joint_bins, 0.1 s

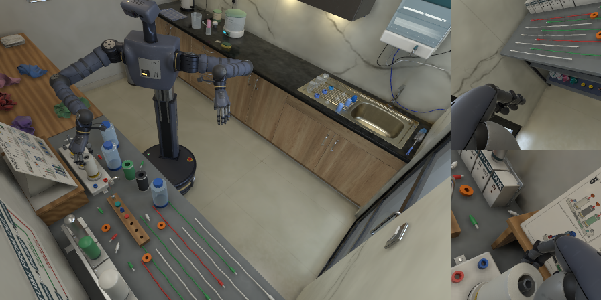R joints 69 42 -79 94 41 -71 67, 629 -202 1025, 0 0 -100, 99 -16 0, 50, tips 15 14 124, 24 79 125, 6 79 125, -10 42 56, -22 42 51. L joints 107 107 -85 137 74 -84 49, 360 429 1211, 0 0 -100, -94 -34 0, 96, tips 15 12 123, 21 -106 124, 4 -106 125, -13 -107 122, -28 -104 102. Torso joints 827. Base. Camera 1395 481 2079, -67 1 -74, -10 99 11

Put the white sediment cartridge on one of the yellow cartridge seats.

126 127 128 127 126 130 129 94 128 128 128 128 128 128 128 128 128 128 128 128 128 128 128 128 128 128 128 128 128 128 255 128 128 128 128 128 128 128 128 128 128 128 128 128 128 128 128 128 128 128
